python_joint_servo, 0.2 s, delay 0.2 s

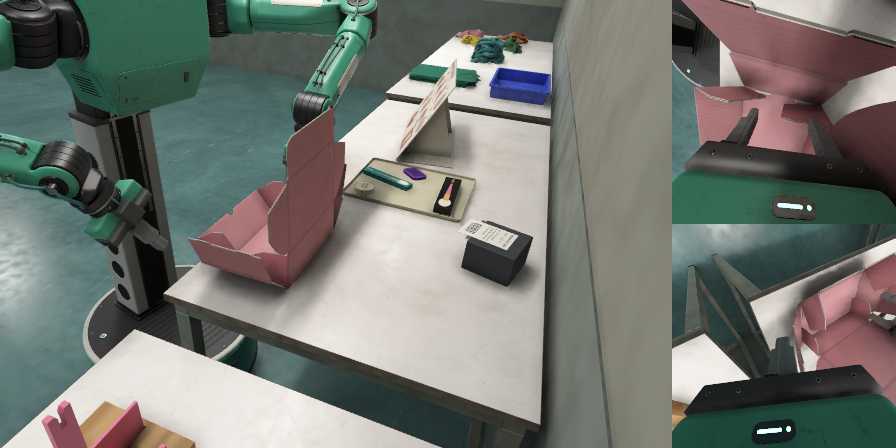R joints 67 80 -90 123 89 -41 29, 473 -300 926, 27 51 -82, -20 86 47, 0. L joints 93 26 -115 103 91 -67 1, 523 83 894, -6 -1 -100, 96 28 -6, 74. Torso joints 678. Base. Camera 1131 -714 1422, -46 72 -52, 82 57 5
right.servo_j([1.177, 1.400, -1.565, 2.146, 1.557, -0.711, 0.509])
right.gripper.move(0.000)
left.servo_j([1.624, 0.463, -2.002, 1.799, 1.591, -1.165, 0.022])
left.gripper.move(0.074)
torso.move(0.678)
base.move(0.000, 0.000, 0.000)

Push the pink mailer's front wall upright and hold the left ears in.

right.servo_j([1.114, 1.300, -1.673, 2.283, 1.119, -0.637, 0.927])
left.servo_j([1.598, 0.462, -1.991, 1.759, 1.658, -1.181, -0.027])
left.gripper.move(0.080)
torso.move(0.677)
